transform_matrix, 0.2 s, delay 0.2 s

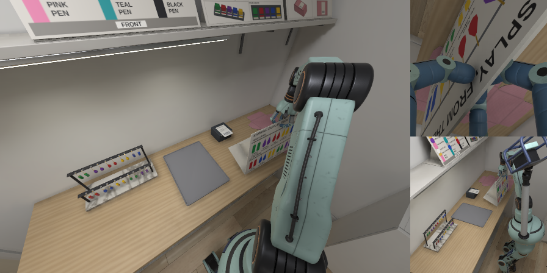R 319 -474 271, 0 0 -100, 100 -3 0, 1, tips 0 -13 133, 6 3 132, -5 2 133. Base. Camera 41 166 739, 61 -38 -70, -53 -85 0
matrix: 0.031 1.000 -0.001 0.319 1.000 -0.031 0.003 -0.474 0.003 -0.001 -1.000 0.271; gripper: 0.001; thumb: 0.000 -0.013 0.133; index: 0.006 0.003 0.132; middle: -0.005 0.002 0.133
base: 0.000 0.000 0.000

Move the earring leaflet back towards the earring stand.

matrix: 0.030 1.000 -0.002 0.317 1.000 -0.030 0.003 -0.474 0.003 -0.002 -1.000 0.273; gripper: 0.000; thumb: 0.000 -0.002 0.126; index: -0.007 -0.004 0.121; middle: 0.009 -0.005 0.121
